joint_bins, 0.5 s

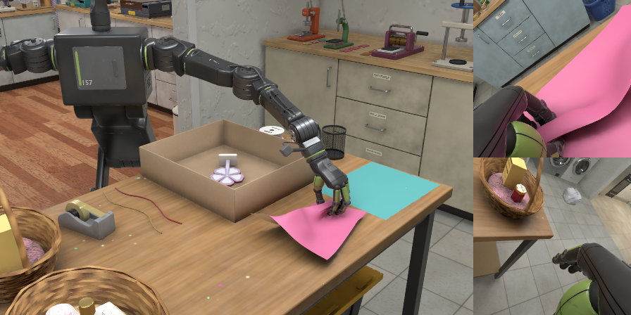R joints 72 79 -45 130 -103 88 -132, 398 -310 244, 0 0 -100, 100 0 0, 96, tips 15 -12 123, 21 106 124, 4 106 125, -13 107 122, -28 104 102. L joints 71 60 -85 34 78 -41 31, 543 692 15, 4 -3 -100, -67 -74 -1, 14, tips 17 -36 123, 21 -60 125, 4 -72 124, -12 -62 121, -28 -65 110. Torso joints 375. Camera 1760 454 699, -92 0 -40, 0 100 -1

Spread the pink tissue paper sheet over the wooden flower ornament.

128 129 128 128 128 128 128 255 128 128 128 128 128 128 128 128 128 128 128 128 128 128 128 156 148 125 162 111 100 141 1 128 127 127 128 128 128 128 129 128 128 129 128 128 128 128 128
